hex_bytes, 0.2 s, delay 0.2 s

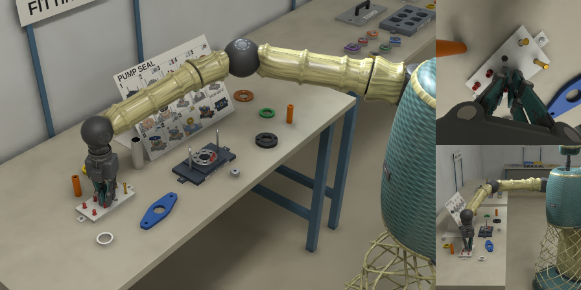R -326 1076 1239, -1 100 0, 98 1 -18, 9. Base. Camera 1112, 0 58 81, 100 0 0

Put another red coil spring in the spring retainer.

8288287277FE7FF7C7EDD800800800
